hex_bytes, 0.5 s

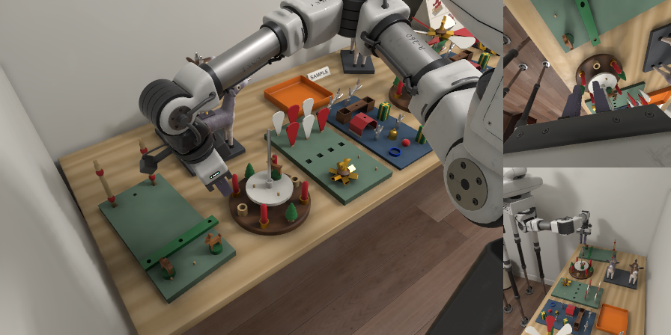R -77 497 498, 24 94 23, -48 -9 87, 22. Base. Camera 679, -3 67 74, 100 4 0

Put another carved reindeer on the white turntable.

AD070BA398055EB565CDC800800800
